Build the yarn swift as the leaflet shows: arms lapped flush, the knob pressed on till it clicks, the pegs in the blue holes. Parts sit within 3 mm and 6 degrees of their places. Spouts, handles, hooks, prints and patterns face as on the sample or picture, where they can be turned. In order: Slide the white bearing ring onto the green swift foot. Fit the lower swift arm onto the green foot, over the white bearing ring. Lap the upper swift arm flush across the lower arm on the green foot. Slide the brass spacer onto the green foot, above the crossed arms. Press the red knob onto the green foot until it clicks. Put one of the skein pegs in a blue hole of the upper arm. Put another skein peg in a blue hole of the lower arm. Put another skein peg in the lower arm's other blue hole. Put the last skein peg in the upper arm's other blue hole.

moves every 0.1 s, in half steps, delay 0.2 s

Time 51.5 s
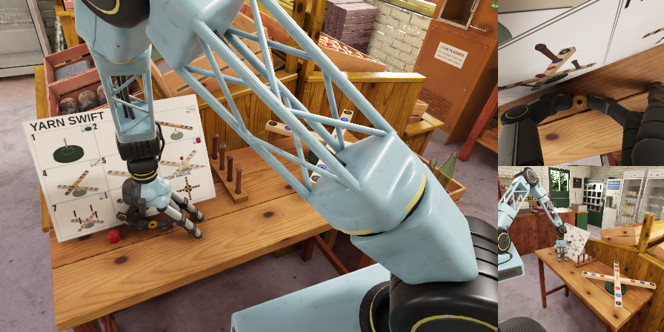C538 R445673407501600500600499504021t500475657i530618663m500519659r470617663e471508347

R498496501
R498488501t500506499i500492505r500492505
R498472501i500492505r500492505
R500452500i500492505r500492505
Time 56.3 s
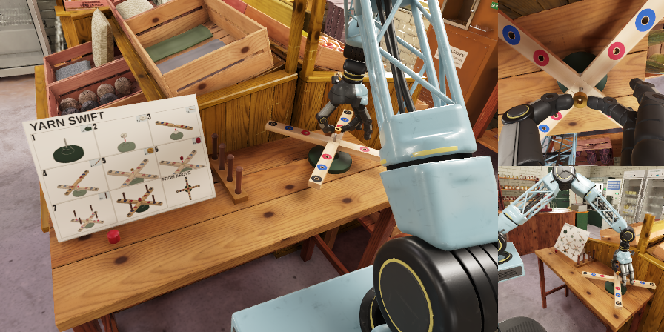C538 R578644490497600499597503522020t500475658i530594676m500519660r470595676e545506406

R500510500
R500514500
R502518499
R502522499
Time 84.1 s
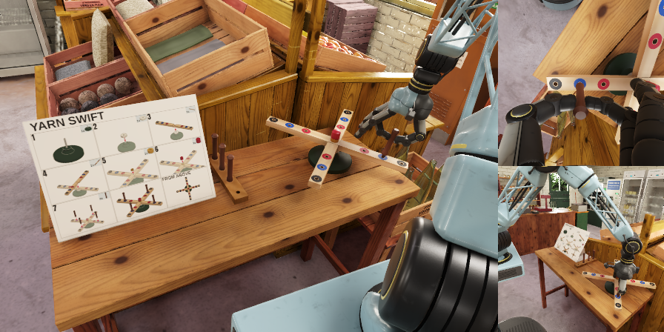C538 R616639474490599504405489529009t500481657i530595676m500514659r470595676e602493386

R500502500497538503500
R497504500494578502500
R500502500494596502500
R502502499494602502500
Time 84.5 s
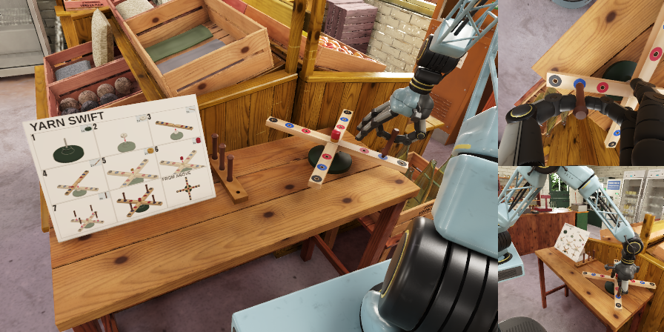C538 R616639474489599505411488543009t500481657i530595676m500514659r470595676e601493387

R500502500494602502500
R500502500494600502500
R500502500494598502500
R500504500493598504500
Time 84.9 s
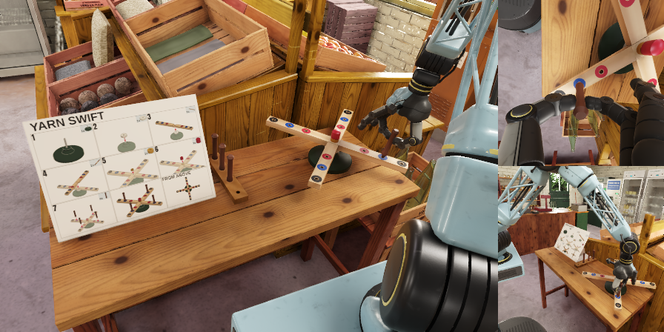C538 R616639474492599508463490592009t500481657i530595676m500514659r470595676e591492389

R499504498493598504500
R500502500493596501500
R500502500493596501500
R498502501494596502500
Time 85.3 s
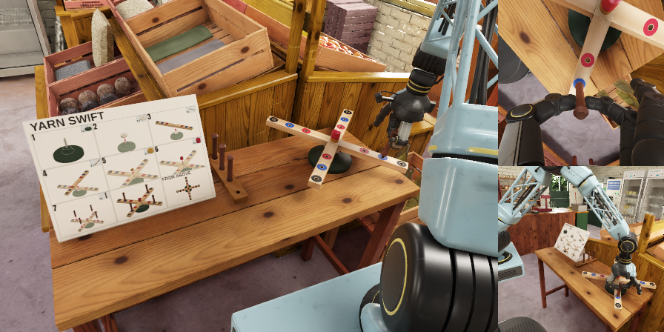C538 R616640474495600508532494594009t500481657i530595676m500514659r470595676e580492393

R500504500494594502500
R499502498494594502500e442518524
R497504500494596502500
R498504501494592502500
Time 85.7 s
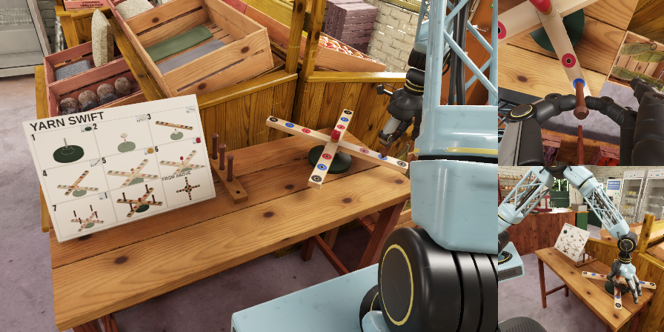C538 R616640473498600505585499552009t500481657i530595676m500514659r470595676e569495397

R500502500494582502500
R500502500496564501500
R500502500497534500500
hold
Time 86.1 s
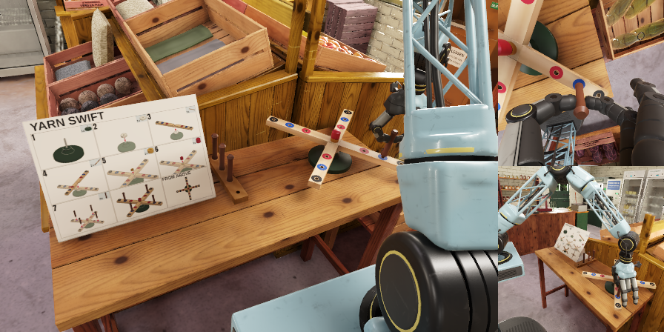C538 R616640474499600503600501493009t500481657i530595676m500514659r470595676e560499401

hold
hold
R499502498502470499500
R500502500504440499500
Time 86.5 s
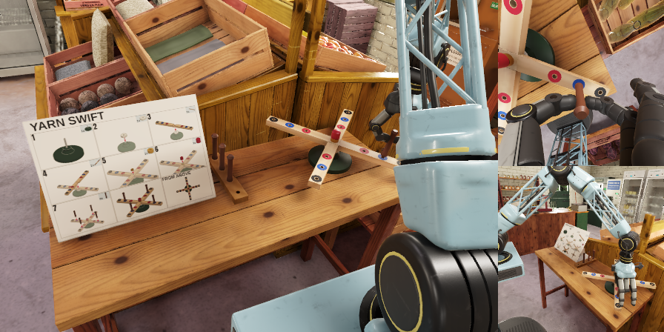C538 R616640473499600502600501491009t500481657i530595676m500514659r470595676e560499401

R500500500506418498500
R500502500506408498500
R500502500506404498500
R502502499506404498500
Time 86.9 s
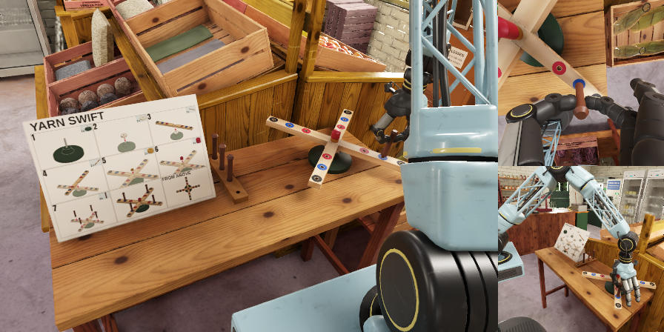C538 R616640474498600505590499543009t500481657i530595676m500514659r470595676e567496398

R501502502506404498500
R500502500506404498500
R500502500506404498500
R500500500506404498500
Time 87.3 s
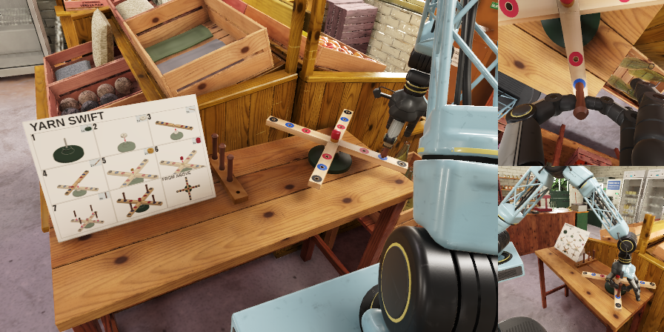C538 R616641474496600507541495591009t500481657i530595676m500514659r470595676e578493394

R498500501506404498500
R500502500506402498500
R500502500506402498500
R500502500506400498500
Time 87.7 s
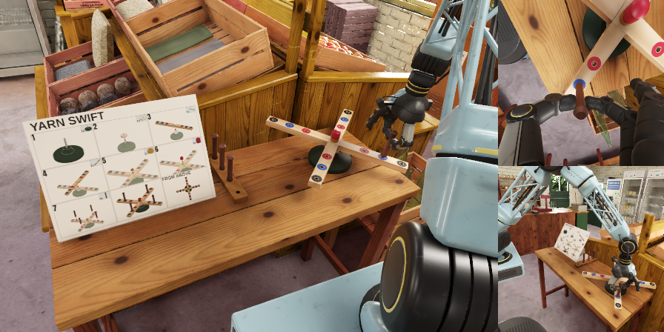C538 R616641474493599507472491596009t500481657i530595676m500514659r470595676e589492391

R500502500506400498500
R500502500507400499500
R500502500507400499500e545510492
R500502500506398498500
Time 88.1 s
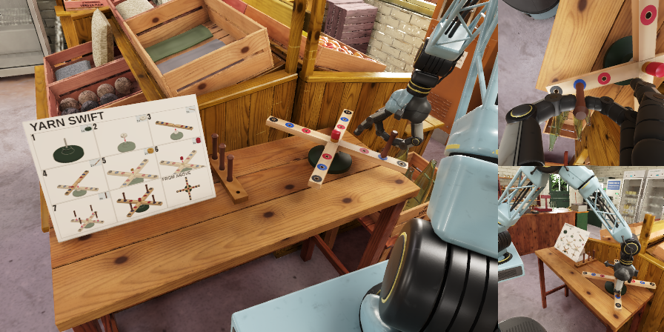C538 R616641474490599505416489552009t500481657i530595676m500514659r470595676e600494388

R500502500507396496500
R502502499506406498500
R502502499506426498500
R498502501502478499500
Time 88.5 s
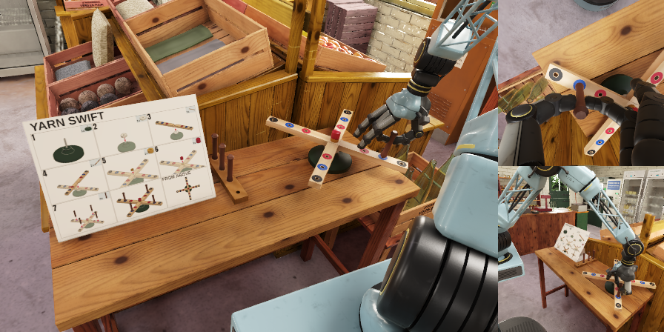C538 R616641474489599502402489483009t500481657i530595676m500514659r470595676e609496386

R497502500497532500500
R498502501494576502500
R500504500494596502500
R502504499494604502500
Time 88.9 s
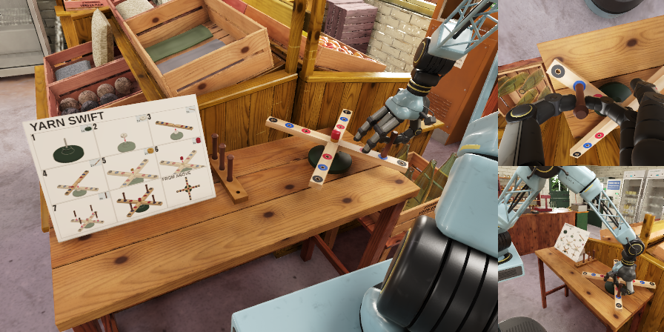C538 R616641474489599503401489504009t500481657i530595676m500514659r470595676e607496387

R500502500494604502500
R500502500493602504500
R500502500493600504500
R502502499494600502500
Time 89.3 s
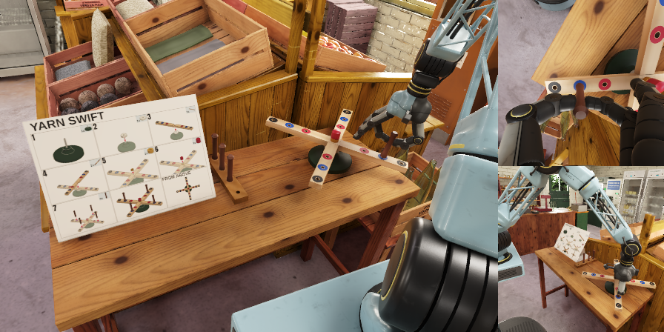C538 R616642474490599506424489564009t500481657i530595676m500514659r470595676e598494389

R499502498494600502500
R499504498494600502500
R500504500494598502500
R500502500493598501500
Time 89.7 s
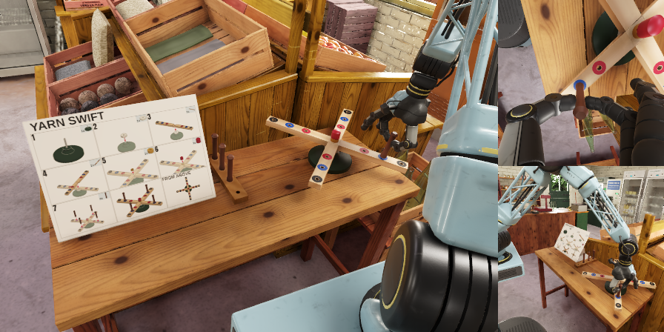C538 R616642474493599508486491599009t500481657i530595676m500514659r470595676e588493392

R500502500493596504500
R498504501493596504500
R500504500494596502500
R497504500493596501500
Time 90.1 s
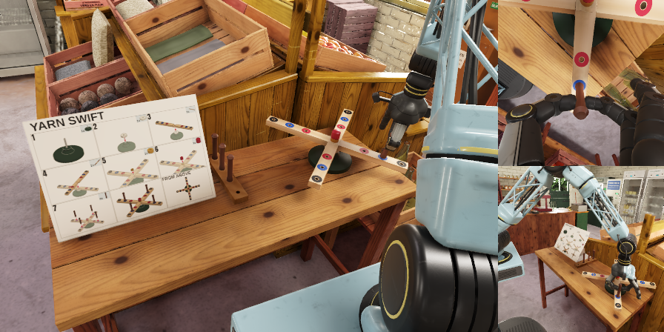C538 R616642474496600507554496584009t500481657i530595676m500514659r470595676e577494395

R499502498493592501500
R500502500494580502500
R500502500496560501500
R500502500497532500500e475512510
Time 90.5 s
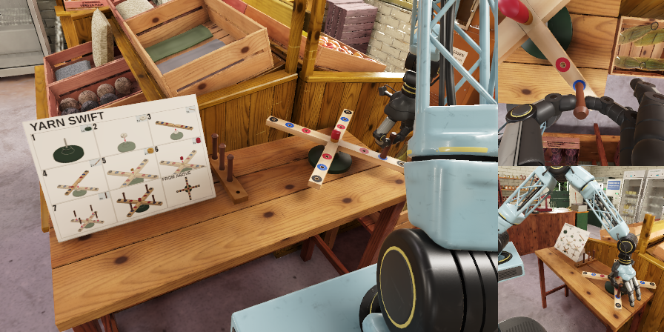C538 R616642474498600504594500534009t500481657i530595676m500514659r470595676e567497400

hold
hold
hold
R498498501
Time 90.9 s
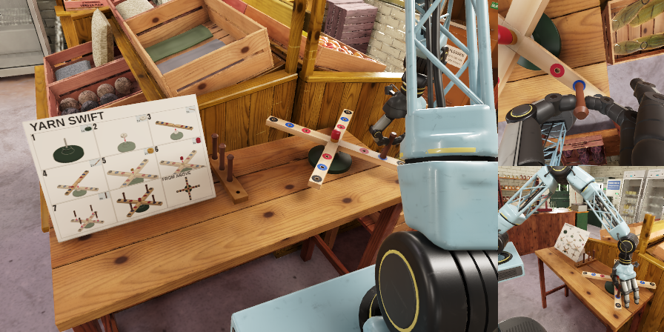C538 R616642474499600503598500520009t500481657i530595676m500514659r470595676e563498401

R497494500499500496500
R496490501498500494500
R494488502496500493500
R497488503496500493500
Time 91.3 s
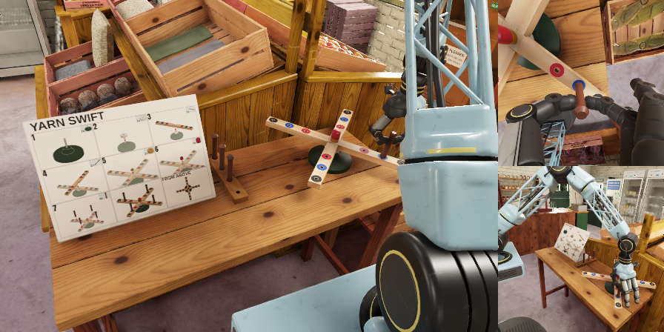C538 R616641474501600503598499521009t500481657i530595676m500514659r470595676e561498400

R498490501498500494500t500508496i500499500m500487493
R497494500t500503499i500499500m500495498
Rt500499500i500501500m500499500
R500500500i500501500m500500499
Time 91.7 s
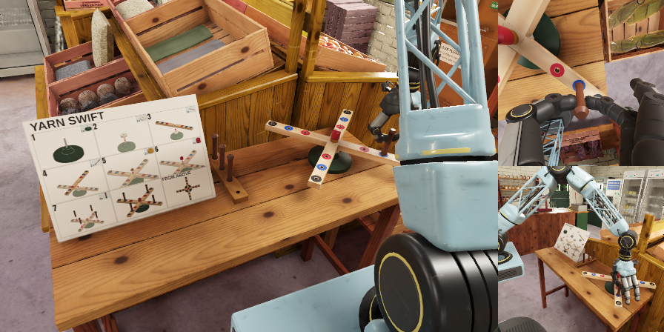C538 R615639474505600501598495521010t500481657i530594676m500515659r470595676e558498400

Rt500499499m500500499
Rt500499499m500501499
Rt500497500m500502500
Rt500496500m500504500
hold
Rt500499500i500511494m500503500r500511494
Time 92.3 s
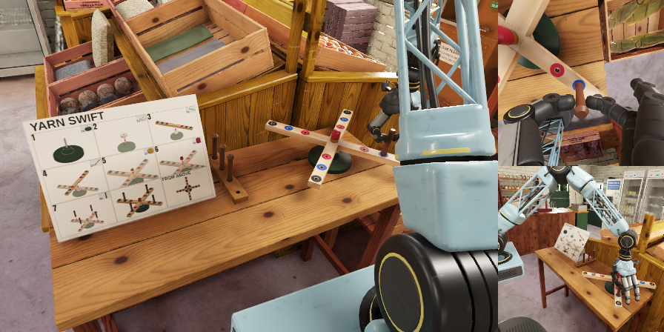C538 R615639474505600501598495521017t500477657i530596676m500518659r470595676e558498400

R500498500t500500501i500518490r500517491
R500488500t500497501i500520488m500504501r500517490
R500470500i500517488r500515490
R500442500i500511491r500513490
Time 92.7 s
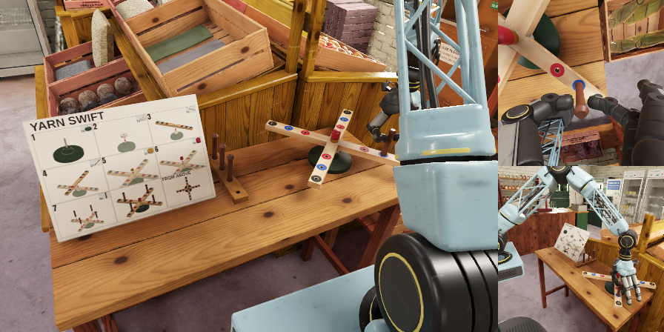C538 R615638474505600501598495521022t500476657i530612667m500521660r470609668e558498400

R496422498i500507494r500510492
R479418496498496501500m500501500r500507495
R461428493498494501500i500502498
R431456489497492500500
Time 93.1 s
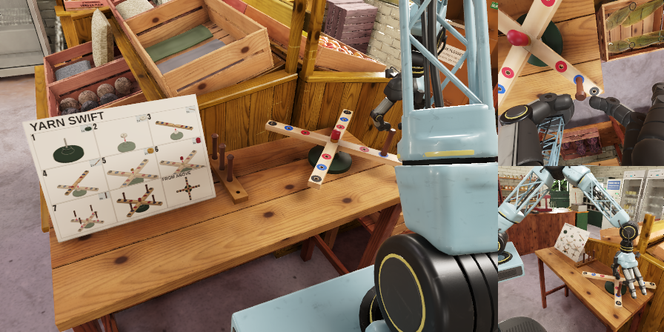C538 R614624474504600501598495521027t500473657i530623658m500524660r470623658e556491393

R405484482498488501500i500501499
R390506482498486501500
R385518480497486503500
R385524480497486503500
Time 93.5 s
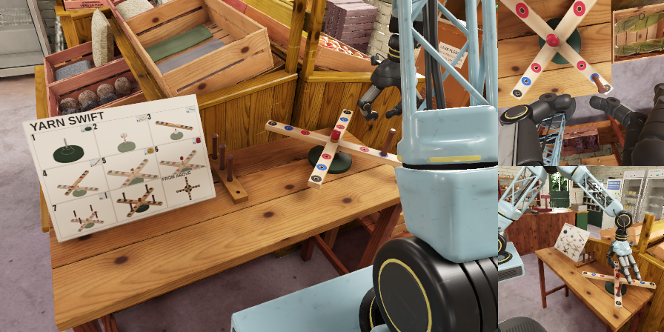C538 R596619471504600501596496529028t500473658i530624657m500524660r470625657e549485385

R384524481497486503500
R385522480498486504500
R385524480500486503500
R387524482500486503500
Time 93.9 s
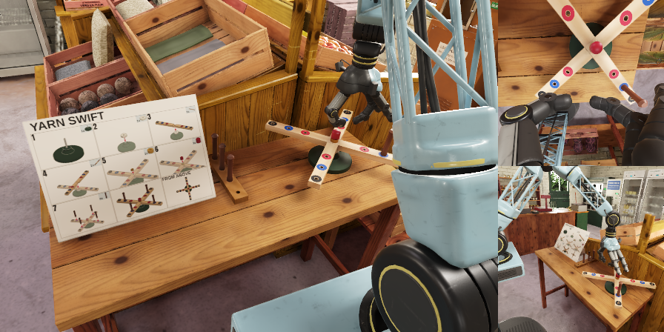C538 R569625466502600500592498540028t500473658i530624657m500524660r470625657e540484380

R385524480497486503500e454502488
R387524482497486503500e454504488
R385526480500486503500e457506489
R387524479500486503500
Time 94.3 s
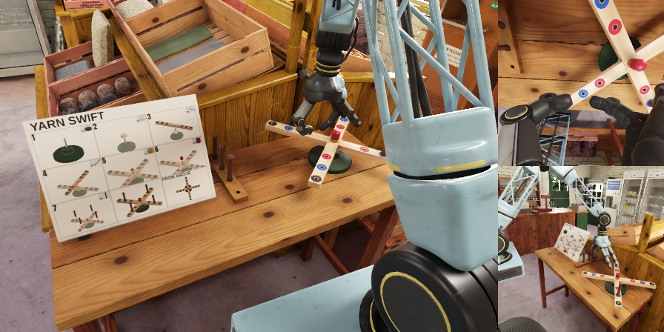C538 R548629463501600499588499548028t500473658i530624657m500524660r470625657e531484377

R387522479498486504500
R385524480498486504500
R385524480500486503500
R388522480500486503500
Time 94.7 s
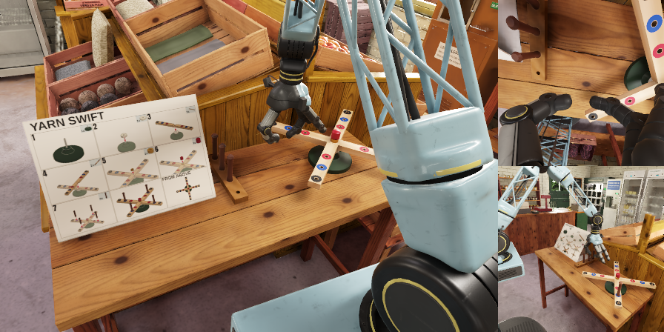C538 R524634458500600498582501557028t500473658i530624657m500524660r470625657e523486375

R391522481500486503500
R405520485500488503500
R420516488500490503500
R447512492500494503500
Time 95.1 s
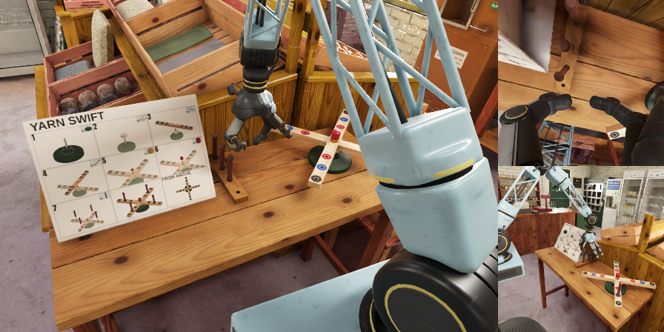C538 R502639454499600498577502564028t500473658i530624657m500524660r470625657e514489374

R468506495500496503500
R487502497
R496500498
hold
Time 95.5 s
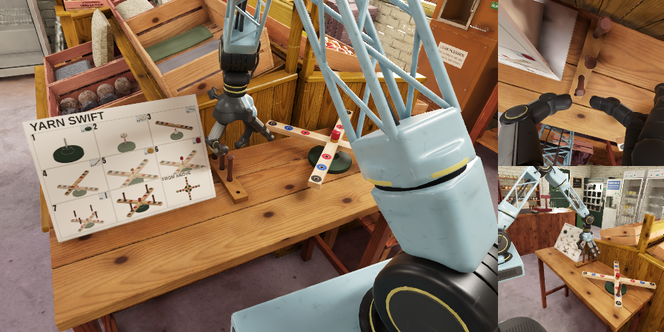C538 R494640453498600497574503567028t500473658i530624657m500524660r470624657e511490374

hold
R503510500
R503522500
R503538500
R502546499t500502500m500498500
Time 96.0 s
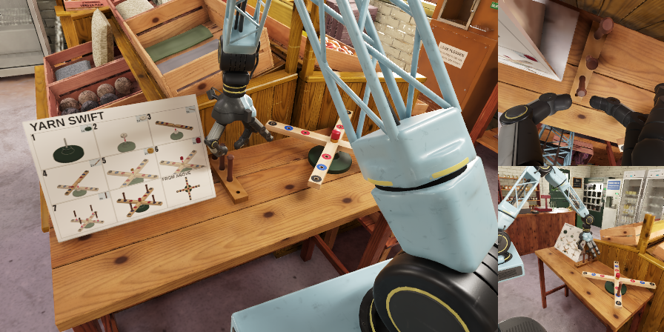C538 R494642453498600498574503567028t500473658i530624657m500524660r470624657e511491375

R500548500t500501500m500499499
R500542500t500503499i500498502m500495498r500499501
R500532500t500501500i500501500m500499500r500500499
R500520500
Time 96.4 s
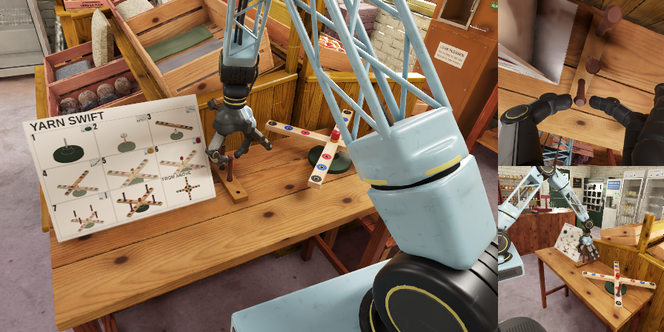C538 R494652453498600497574504567025t500474657i530624657m500523659r470624657e509496380

R500510500t500504499i500497503m500493498r500498501
Rt500500501i500499500m500499500r500503497
Rt500501500m500498500
Rt500504498i500497503m500494498r500503498
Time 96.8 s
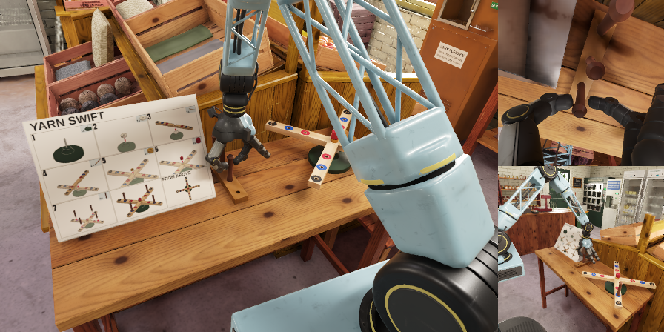C538 R494655453498600497574504567019t500476657i530624658m500519659r470619662e508497381

Rt500502500i500502499m500498501r500505495
Rt500504501m500497502
Rt500501500m500499500r500503497
Rt500505498i500498502m500492496r500497503
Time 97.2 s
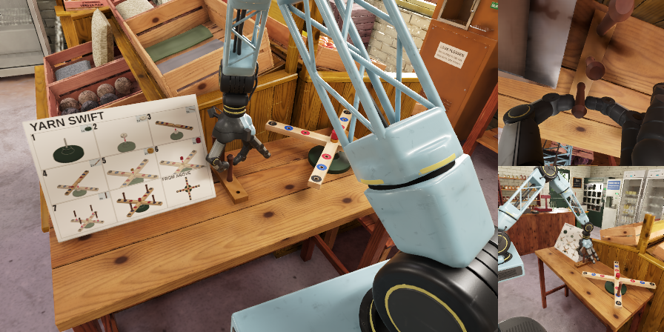C538 R494655453498600497574504567015t500478657i530624658m500516659r470622659e508497381

Rt500508495i500494505m500485491r500493505
Rt500509495i500491508m500484491r500492506
Rt500511495i500492507m500483491r500492506
Ri500492506r500492505
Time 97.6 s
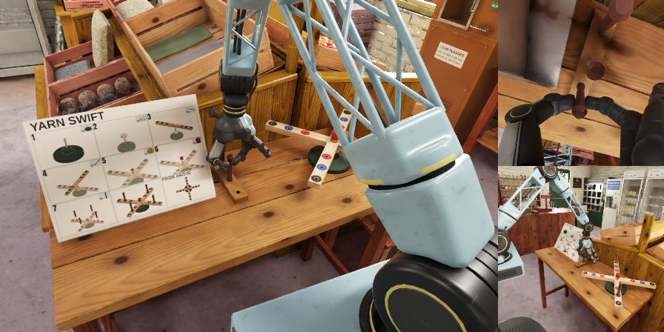C538 R494655453498600497574503567010t500480656i530620661m500514659r470618662e508497381

Ri500493505r500492505
Ri500495503r500492505
Rr500493504
R500490500r500493504
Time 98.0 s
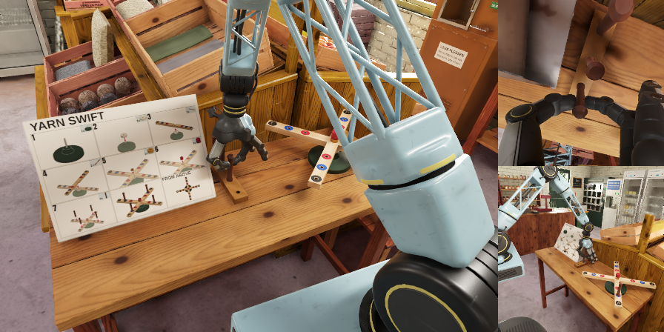C538 R494655453498600498574503567010t500481657i530606671m500514659r470608669e508497381

R500478500i500504497r500493504
R502468499
R503460500r500494503
R509442505r500495503
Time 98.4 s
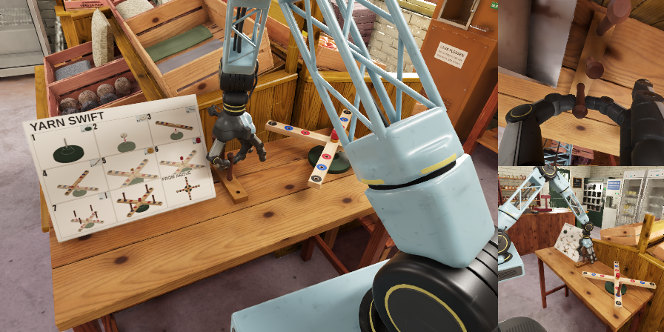C538 R494652453498600498574503567010t500481657i530602674m500514659r470601673e509495379

R520428515
R540428530500500500500
R562440545
R580462556500500497500
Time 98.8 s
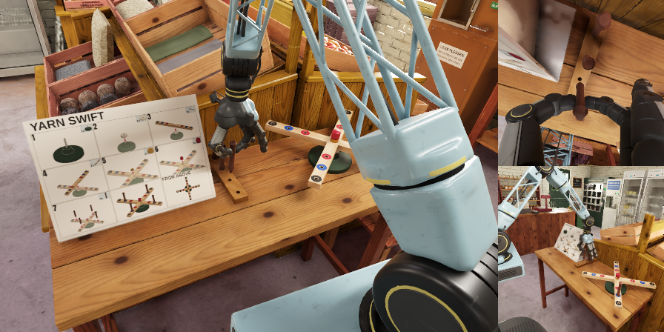C538 R496640455497600498574503567009t500481657i530602674m500514659r470595676e514489374

R588480563
R590492566502500499500
R594494568502500499500
R594494565503500497500e526520538
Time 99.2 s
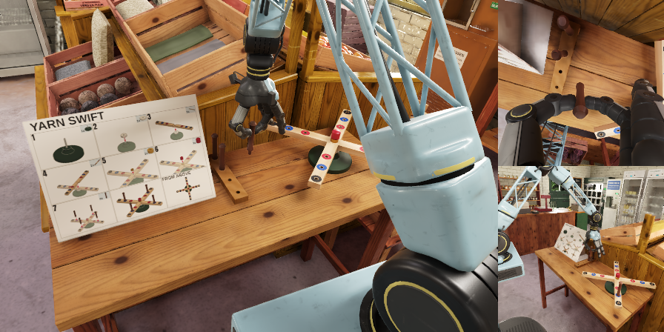C538 R513632467499600498574502567009t500481657i530602674m500514659r470595676e521490380

R590494566e525522539
R590494566503500497500e530522543
R593494566
R594494565503500497500
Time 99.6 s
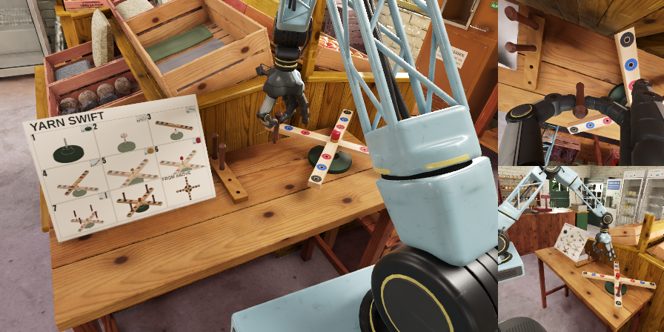C538 R532631481500600499574501567009t500481657i530602674m500514659r470595676e528494389

R592494565
R592494565503500497500
R593494566
R591494567503500497500
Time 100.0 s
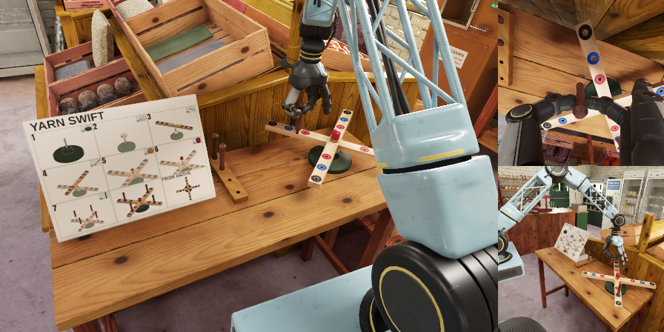C538 R551630494501600501574499567009t500481657i530602674m500514659r470595676e536500398

R590494566
R592494565503500497500
R592494565
R592496565
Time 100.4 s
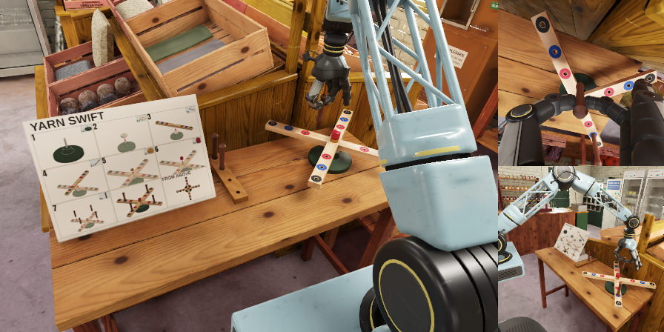C538 R571629508502600501574497567009t500481657i530602674m500514659r470595676e546508408

R586500561503500497500
R574508553
R557514541
R536520525
